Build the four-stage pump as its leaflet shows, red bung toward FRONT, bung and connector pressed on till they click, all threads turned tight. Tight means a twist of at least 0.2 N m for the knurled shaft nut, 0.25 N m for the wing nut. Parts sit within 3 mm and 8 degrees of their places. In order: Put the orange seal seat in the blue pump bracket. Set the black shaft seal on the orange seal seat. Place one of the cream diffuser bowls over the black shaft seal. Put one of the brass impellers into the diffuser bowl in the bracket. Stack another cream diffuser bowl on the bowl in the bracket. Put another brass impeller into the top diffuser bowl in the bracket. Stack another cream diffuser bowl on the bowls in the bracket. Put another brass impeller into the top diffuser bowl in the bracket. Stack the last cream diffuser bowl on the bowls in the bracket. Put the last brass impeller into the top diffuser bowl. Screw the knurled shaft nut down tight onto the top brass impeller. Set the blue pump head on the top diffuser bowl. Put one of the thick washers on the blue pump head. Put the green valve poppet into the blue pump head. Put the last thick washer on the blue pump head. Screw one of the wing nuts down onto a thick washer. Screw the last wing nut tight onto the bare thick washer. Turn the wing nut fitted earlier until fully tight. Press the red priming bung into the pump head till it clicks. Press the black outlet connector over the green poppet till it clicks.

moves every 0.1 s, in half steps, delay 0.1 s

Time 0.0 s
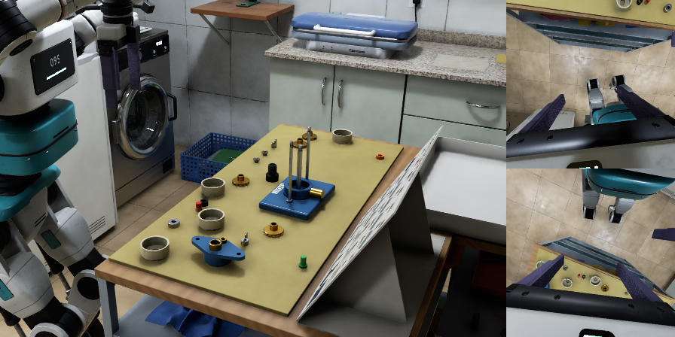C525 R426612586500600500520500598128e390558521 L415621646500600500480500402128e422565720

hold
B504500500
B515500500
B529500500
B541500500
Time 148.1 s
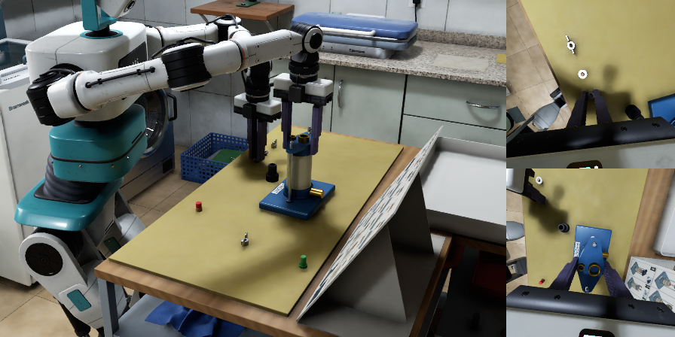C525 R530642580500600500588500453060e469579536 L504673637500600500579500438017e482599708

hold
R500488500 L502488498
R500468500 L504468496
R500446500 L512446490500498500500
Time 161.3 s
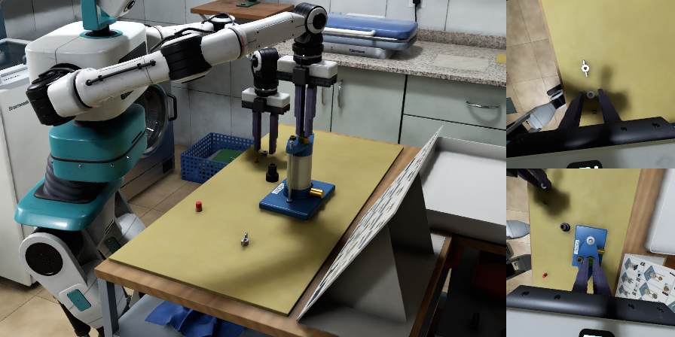C525 R531631579500600500589500454011e468576540 L510673649500600500588500453036e477600716

R500500500
L500500500500500500464
hold
hold
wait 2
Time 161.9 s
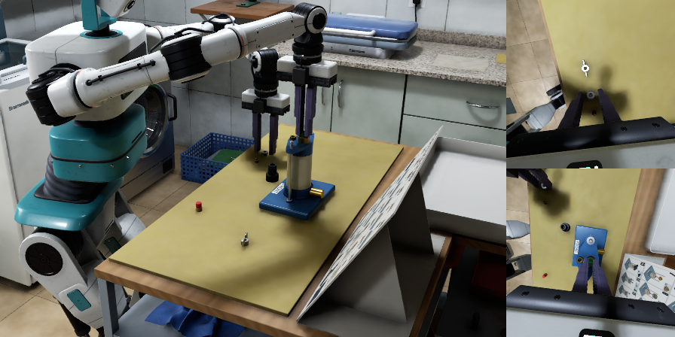C525 R531631579500600500589500454011e468576540 L510674649500600500588500453032e477600716

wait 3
R500500500500500500510
R500500500500500500508
hold
hold
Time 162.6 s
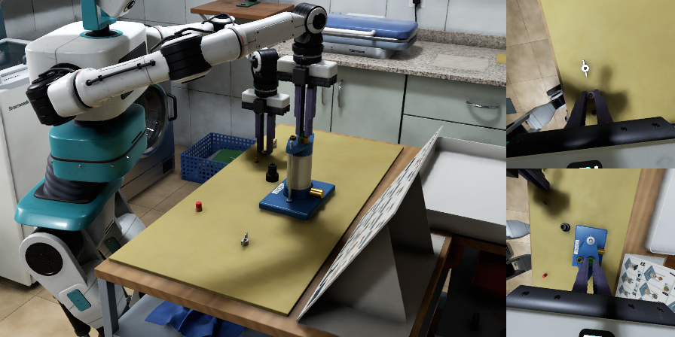C525 R531631579500600500589500454019e468576540 L510674649500600500588500453019e477600716

hold
hold
R500486498 L502488498
R498464496 L502466496
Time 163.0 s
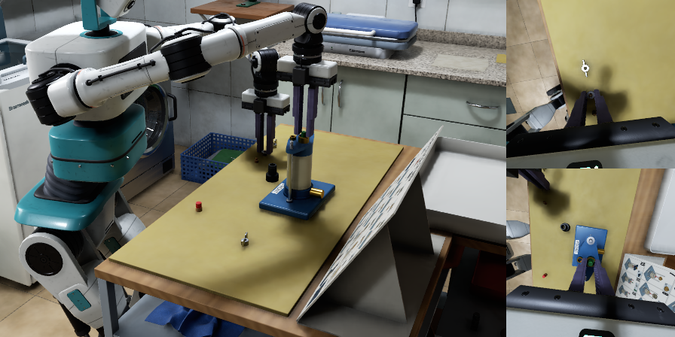C525 R531631579500600500589500454019e468576540 L510673649500600500588500453019e477600716

R490452486500498500500 L506442486500498500500
R481456466498492500500 L511424470500496500500
R471474439500486500520 L519418452500494500500
R460494417500482500500 L523426436500492500500e529460439
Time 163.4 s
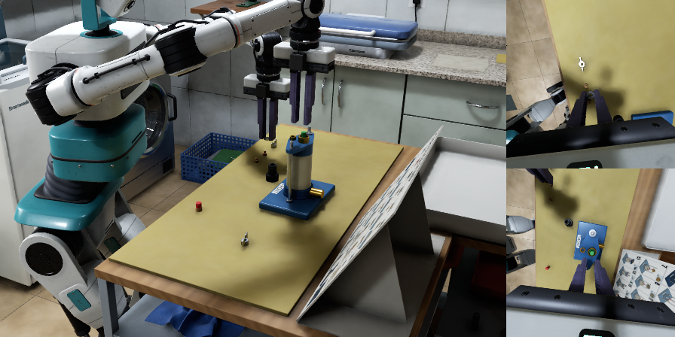C525 R528622573500600500591500458019e466572537 L512659644500600500589500455019e479595713

R456518407500480500500 L527432429500492500500e529458427
R458540413500480502500 L527432427500492500500
R459560423500480502500 L529434427500492500500
R465574433500480502500 L529434427500492498500
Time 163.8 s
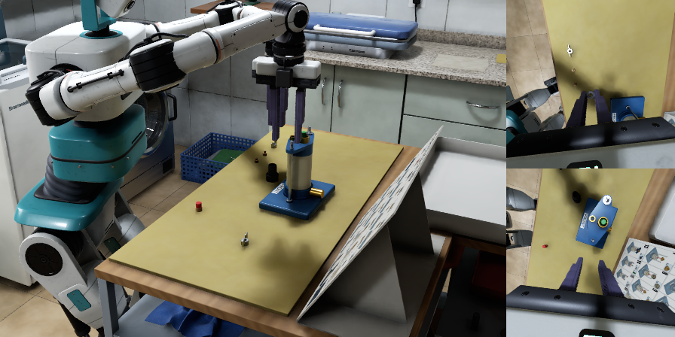C525 R519628554501600500596499472039e458573516 L518643628499600500592501461019e485586698

R469582437500480502500 L529436425500492498500
R471580443500480502500e465534445 L529436425500492498500
R477570456500480502500 L529444423500492498500
R485552470500480500500 L530460421500492498500
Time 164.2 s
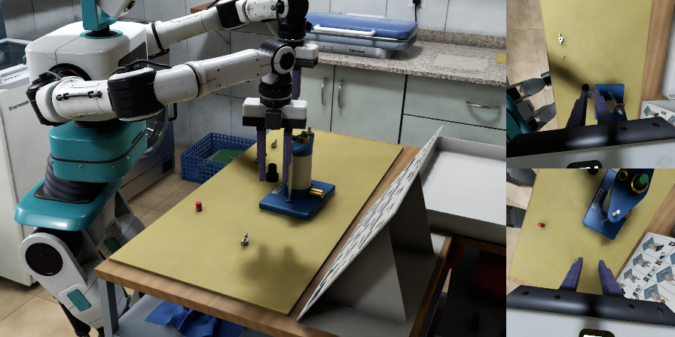C525 R512645541500600500599500487039e450582500 L525629611499600500594501467019e488579677

R492532484500486500500 L527482431498492498500
R496514494 L523502448498492498500
L517510472500494498500
R500500502500500500500 L506506490
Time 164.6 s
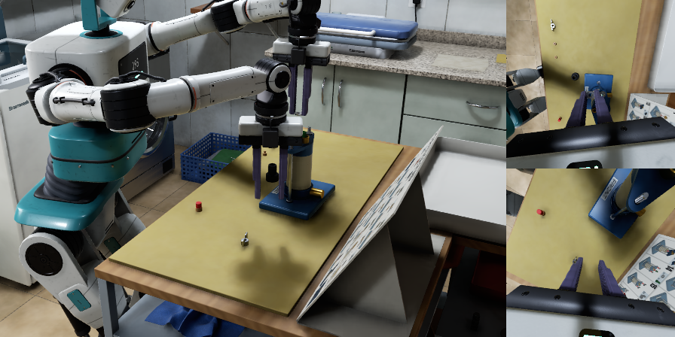C525 R510651538500600500600500496039e447585497 L530626598499600500596501472019e485577656

hold
L500500500
hold
B500500495
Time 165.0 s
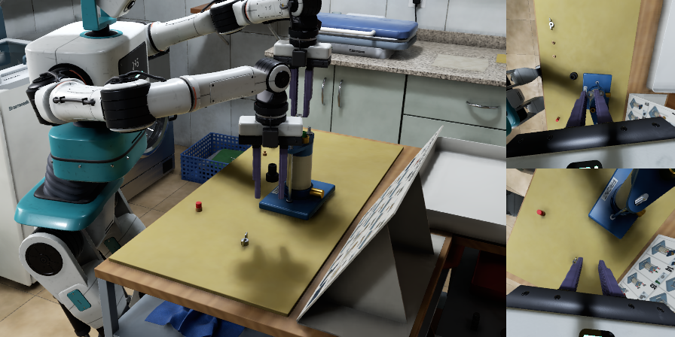C525 R510651538500600500600500496039e447585497 L530626597500600500596500473019e485577654

B500500481
R500500498 L500500498 B500500463
R498500496 B500500450
R498500496 L498500496 B500500446
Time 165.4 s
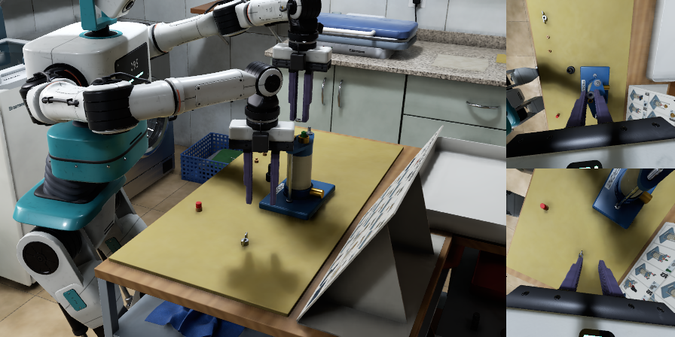C525 R506651531500600500599500490039e440585494 L529626589500600500594500467019e487577649

B500500451
B500500464
B500500483
R502500504 L502500504498500500500
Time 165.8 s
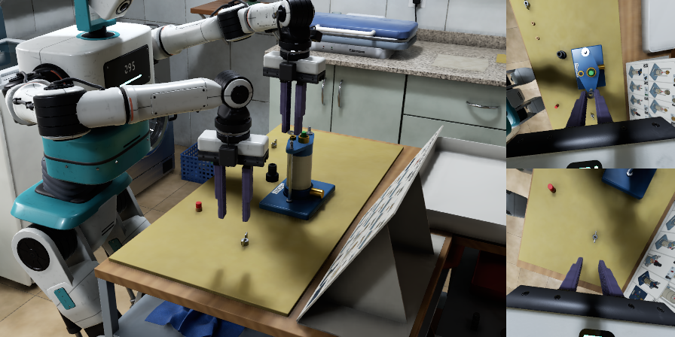C525 R492651515500600500597500475039e422585488 L523626569500600501589500454019e491577634

hold
hold
R500500498
hold
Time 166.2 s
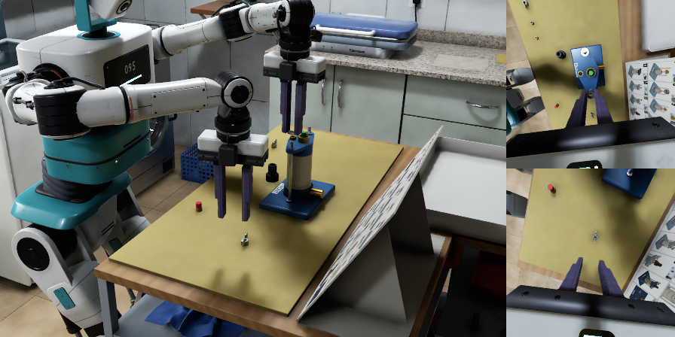C525 R492651515500600500597500475039e421585488 L523626569500600500588500453019e492577635

hold
L500512500
L500524498
L502526500
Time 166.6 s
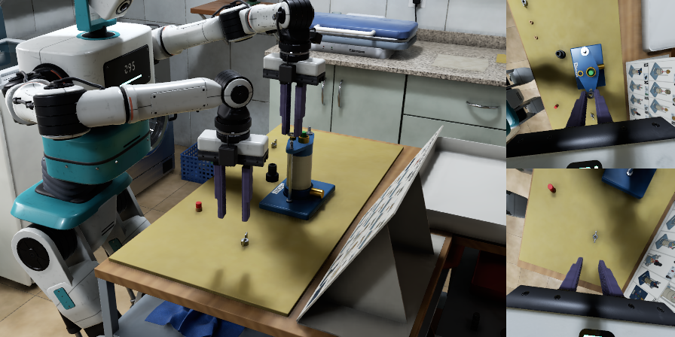C525 R492651515500600500597500475039e421585488 L523628568500600500588500453019e492578635

L502520500
L500516500
L498516500
L500520500
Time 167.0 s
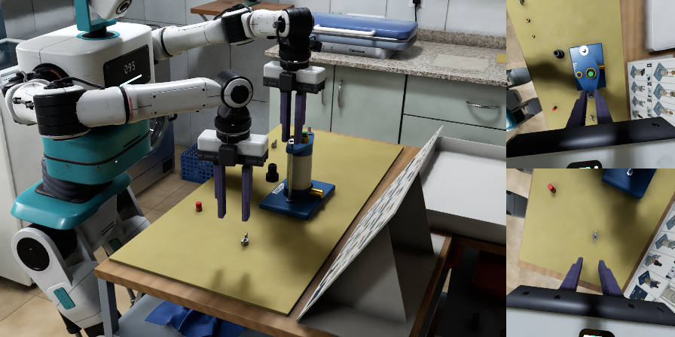C525 R492651515500600500597500475039e421585488 L523632568500600500588500453019e493580636

L500516500
L500508500
hold
hold
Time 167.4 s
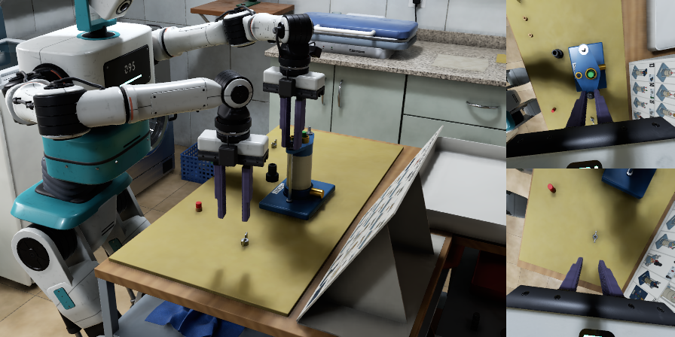C525 R492651515500600500597500475039e421585488 L523635568500600500588500453018e494581636

L500500500500500500510
L500500500500500500507
hold
hold
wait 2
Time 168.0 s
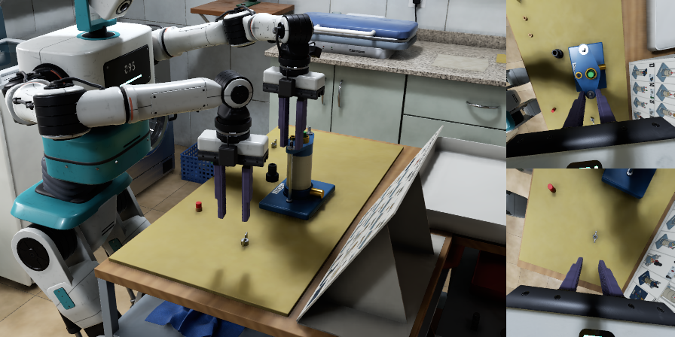C525 R492651515500600500597500475039e421585488 L523635568500600500588500453025e494581637

R504506510 L500488500
R509514526 L500466500
R515524542 L500448506500492500500
R519534554 L500438518500476500500
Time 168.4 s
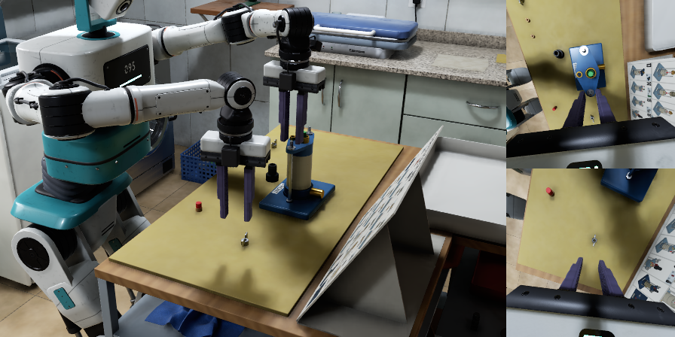C525 R493653519500600500597500475039e423586489 L523630569500600500589500454025e493580636

R519536550 L499448540500454500513
R513530536 L499472568500432500500
R510520522 L496492588500418502500
L496502598500416502500
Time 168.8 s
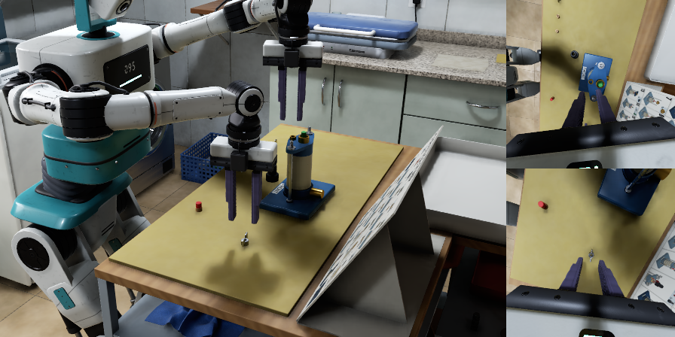C525 R496660528500600500597500475039e430588493 L523621577501600500599499486027e494574644

L496516602502416502500
L494532600502416502500
R500500500 L496544594500416502500
L496552592500414502500e494516596
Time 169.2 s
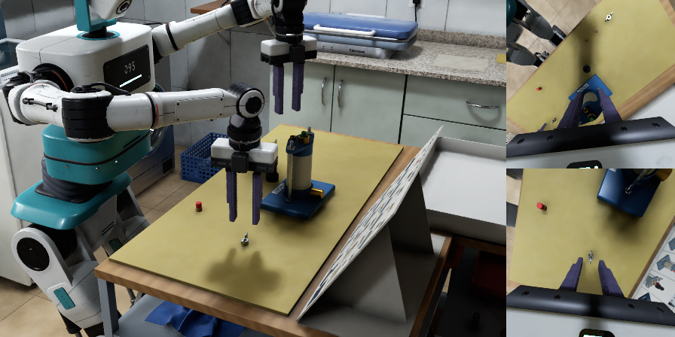C525 R497661529500600500597500475039e431589493 L522625599501600500587500549038e498575669

L496556588502414502500e488516590
L496554588502416502500e484520586
L496556588500416500500e478524586
L496556588500416500500
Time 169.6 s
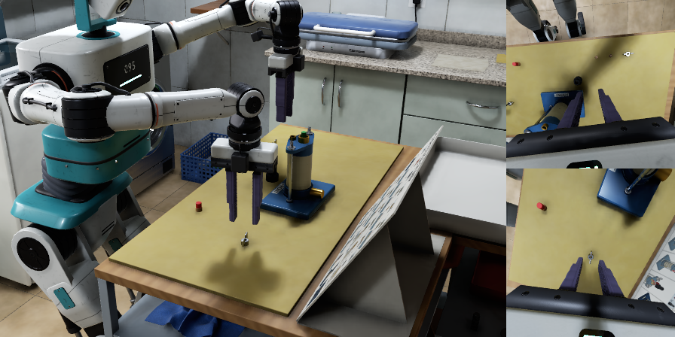C525 R497661529500600500597500475039e431589493 L522637619500600500539500592038e496579690

L496554588500416502500
L496554588502416502500
L496554584502416500500
L498554580500416500500
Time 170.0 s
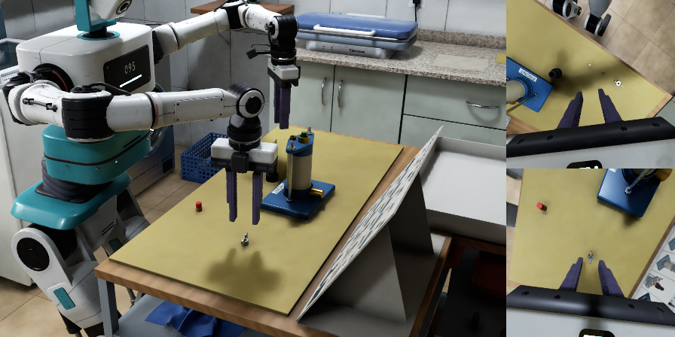C525 R497661529500600500597500475039e431589493 L521651642500600500467500594038e489586708

L499550566500416502500
L499540542500416502500e480510526
L498524522502436500500
L500508508502470500500
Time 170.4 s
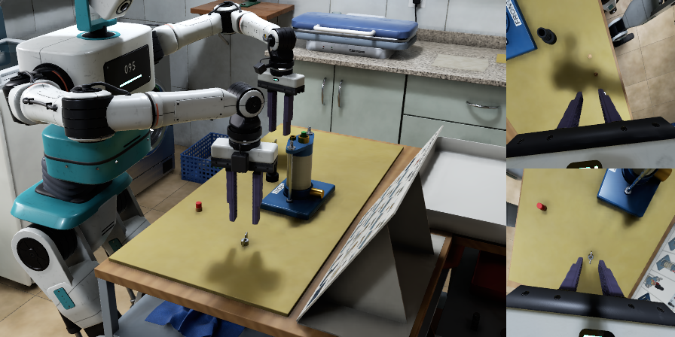C525 R497661529500600500597500475039e431589493 L521661654500600499417500556038e482591718

L500502502
L500500500500500500500
hold
R500508500
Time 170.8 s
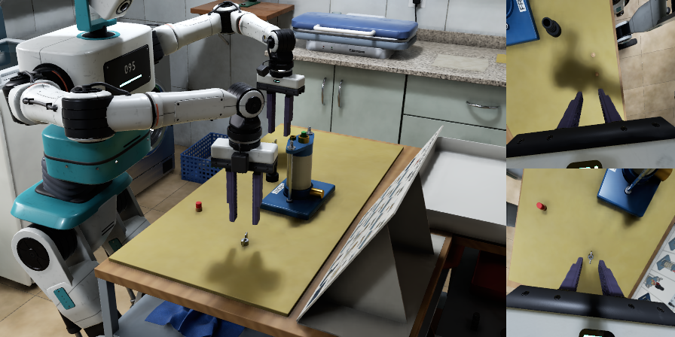C525 R497661529500600500597500475039e431589493 L520661655500600500413500550038e481591719

R500524500
R500538502
R500546502
R500542500
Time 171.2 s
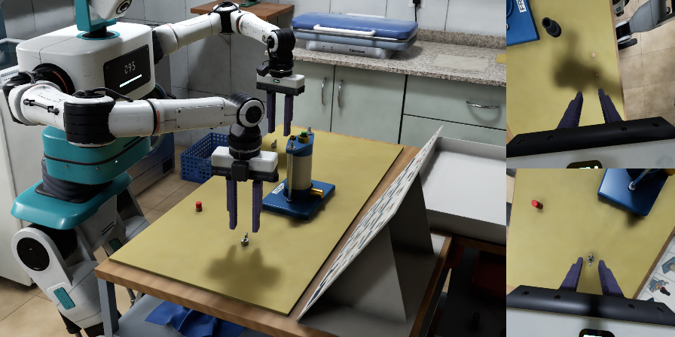C525 R497667529500600500597500475039e431591493 L520661655500600500413500550038e481591719

R500534500
R500522500
R500512500
R500506500500500500462
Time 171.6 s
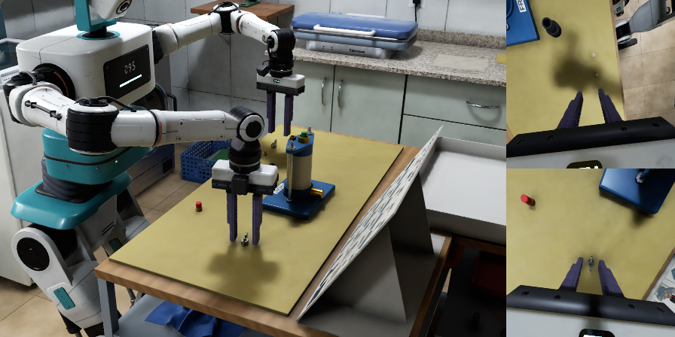C525 R497674529500600500597500475039e432595493 L520661655500600500413500550038e481591719

hold
hold
hold
hold
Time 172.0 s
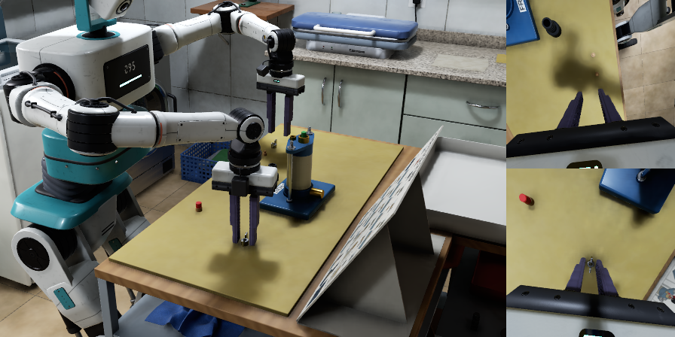C525 R497674529500600500597500475017e432595493 L520661655500600500413500550038e482591719

hold
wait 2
R504488502500494500500
R506470508500486500500
R514448518500468500500
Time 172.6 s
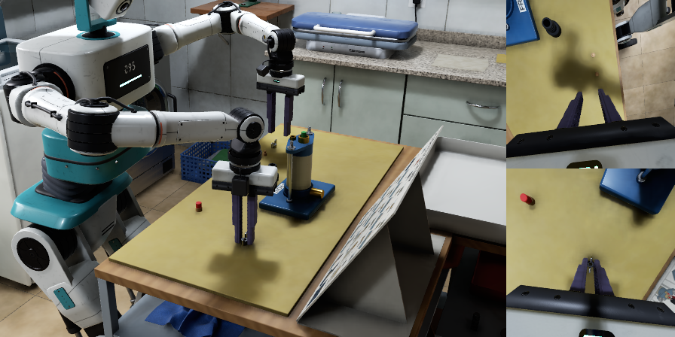C525 R497673529500600500597500477016e432595493 L520661654500600500413500550038e481591719

R521432528500442500500e522466524
R529422539500426500500
R533422545498422500500
R535424549498420500500
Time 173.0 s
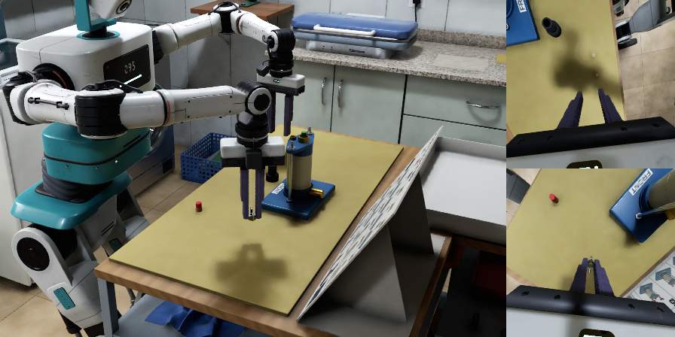C525 R501661534500600500600500509016e436588498 L520661655500600500413500550038e482591719

R537424549500420500500
R539424551500420500500
R539426551500420500500
R537430549500420500500
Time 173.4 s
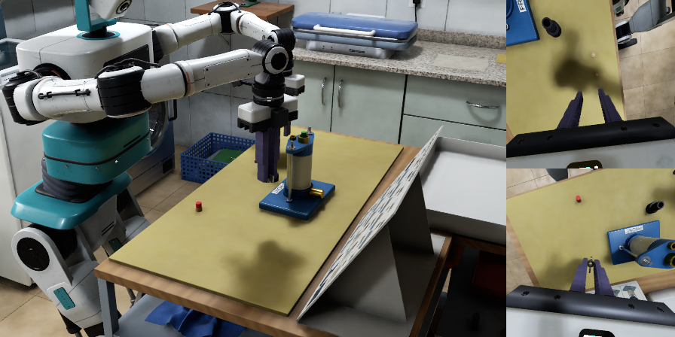C525 R510642546500600500570500571016e445582510 L520661655500600500413500550038e482591719

R535434549500420500500
R531446543500418498500
R525464532500418498500
R516482518498438498500
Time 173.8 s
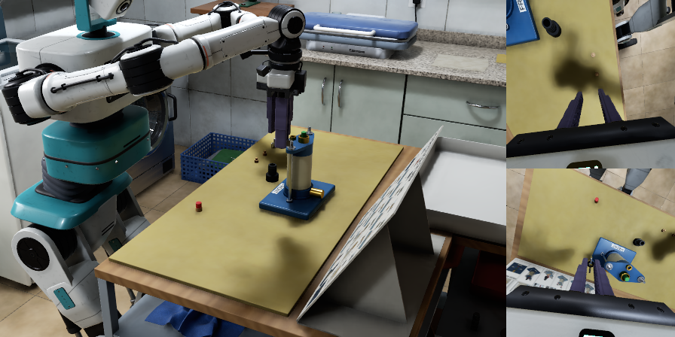C525 R518627557499600500515500599016e452577526 L520661655500600500413500550038e482591719

R508494506498472498500
R502498500500494500500
hold
hold
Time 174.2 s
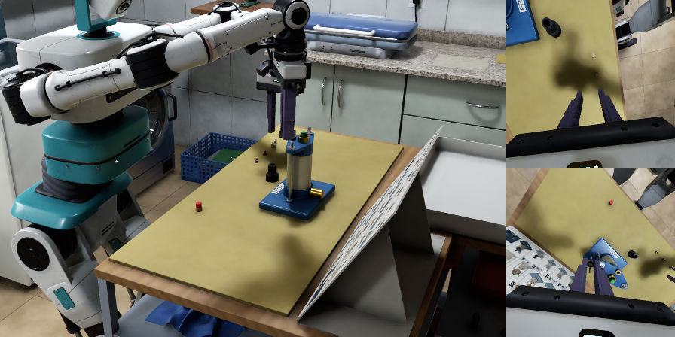C525 R520625559500600500487500599016e453577531 L520661655500600500413500550038e482591719

B500500505
B500500517
B500500527
R500500504 B500500527
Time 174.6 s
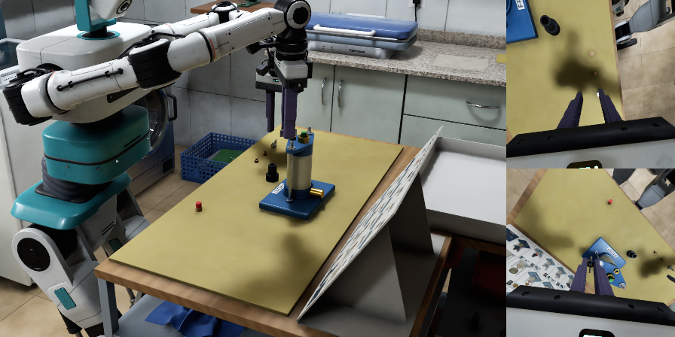C525 R521625562500600500485500599016e455577532 L520661657500600500412500548038e479591721

L500500502 B500500515
L500500498
R500500496
hold
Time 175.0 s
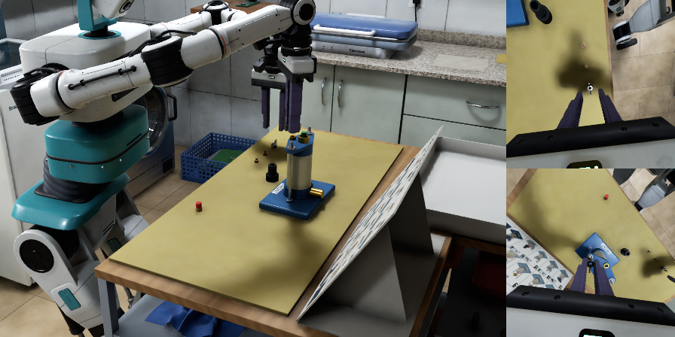C525 R524625569500600500480500598016e459577536 L517661664500600500410500543038e473591725

hold
hold
hold
R498514498500490500500
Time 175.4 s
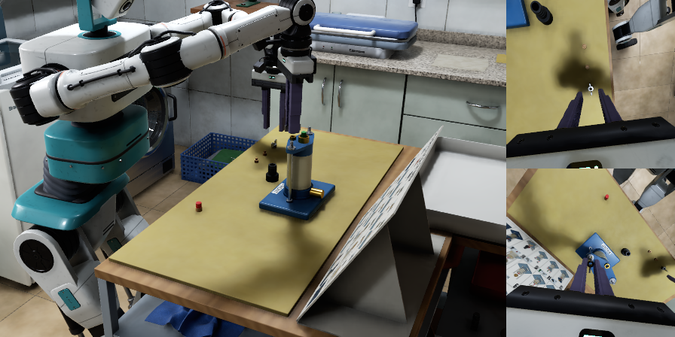C525 R524625569500600500480500598016e459577535 L517661664500600500410500544038e474591725

R498528498500482500500
R500528498500486500500
R500522500500494500500
R500516500500498500500
